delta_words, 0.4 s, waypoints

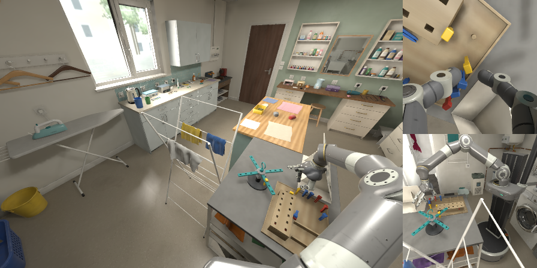R 625 741 505, 0 100 7, 10 -7 99, 23, tips 0 -24 175, 30 117 164, 0 22 178, -30 125 157. Base. Camera 1738, 0 58 81, 100 0 0

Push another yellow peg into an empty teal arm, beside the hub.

R right 16 down 24 near 2 tipaway 1 ccw 5 tipright 1t500500500i500506496m500499500r500500500 B500500500
